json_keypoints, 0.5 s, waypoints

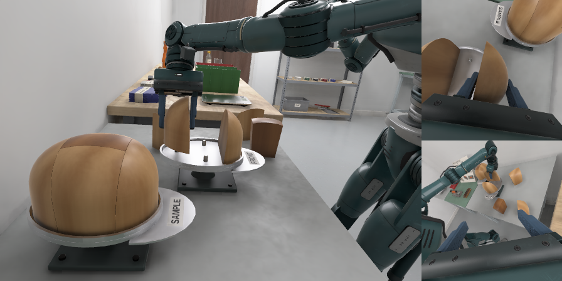R 299 -201 373, 30 77 -56, 77 -54 -34, 110. L 581 270 136, -15 46 -87, 95 31 0, 57. Base. Camera 366 857 326, 21 -92 -34, -97 -25 7
{"right": {"points": [262.7, -294.0, 440.3, 248.9, -166.0, 395.0, 348.8, -236.7, 351.3]}, "left": {"points": [599.1, 214.4, 240.9, 617.5, 281.7, 135.9, 544.0, 257.8, 136.2]}, "base": [0.0, 0.0, 0.000]}

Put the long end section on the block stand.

{"right": {"points": [262.6, -294.2, 440.3, 248.7, -166.2, 395.0, 348.7, -236.8, 351.3]}, "left": {"points": [600.7, 214.1, 221.2, 613.4, 279.9, 116.0, 549.1, 258.6, 116.7]}, "base": [-0.1, -0.2, 0.000]}
